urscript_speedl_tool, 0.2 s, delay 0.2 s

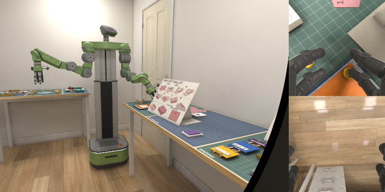R -952 164 1610, 0 100 0, 38 0 -92, 126, tips 18 -74 147, 18 74 147, -18 74 147, -18 -74 147. L 130 319 1568, 55 82 -16, -27 -1 -96, 36, tips 18 26 147, 18 -26 147, -18 -26 146, -18 28 148. Base. Camera 376, 0 17 99, 100 -1 0

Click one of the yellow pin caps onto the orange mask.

speedl(in_tool([-0.001, -0.002, 0.000, 0.00, 0.00, 0.00]), a=5) # right
rq_move(0) # right
set_thumb([0.000, 0.000, 0.000]) # right
set_index([0.000, 0.000, 0.000]) # right
set_middle([0.000, 0.000, 0.000]) # right
set_ring([0.000, 0.000, 0.000]) # right
speedl(in_tool([-0.025, 0.045, 0.030, 0.00, 0.00, 0.00]), a=5) # left
rq_move(181) # left
set_thumb([0.000, 0.000, 0.000]) # left
set_index([0.000, 0.000, 0.000]) # left
set_middle([0.000, 0.000, 0.000]) # left
set_ring([0.000, -0.021, -0.012]) # left
set_base([0.000, 0.000, 0.00])
